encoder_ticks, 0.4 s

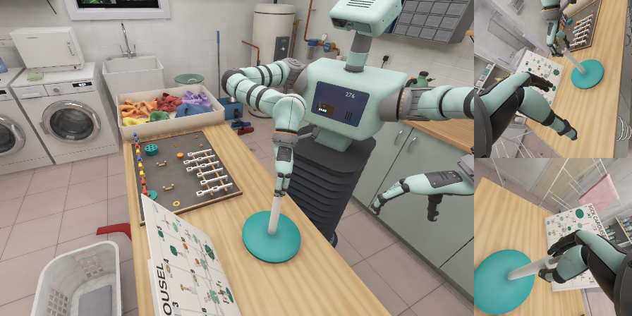R joints 93 33 -71 91 89 -83 77, 523 42 224, 0 -2 -100, 89 46 -1, 31, tips 12 18 104, 18 61 106, 4 61 106. L joints -65 138 73 78 164 -72 -31, 503 294 309, 1 1 -100, -47 88 0, 81, tips 13 10 103, 18 -89 104, 3 -90 105. Torso joints 310. Base. Camera 935 231 647, -61 -51 -60, -66 75 2
3103,2428,1245,3088,3056,1104,2929,31,12,18,104,18,61,106,4,61,106,1304,3616,2875,2940,3910,1225,1698,81,13,10,103,18,-89,104,3,-90,105,310,0,0,2048

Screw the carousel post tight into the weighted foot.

3004,2395,1402,2913,3363,1139,2085,30,13,18,104,18,61,106,4,60,106,1304,3616,2875,2939,3911,1224,1697,81,13,10,103,18,-89,104,3,-90,105,310,0,0,2048
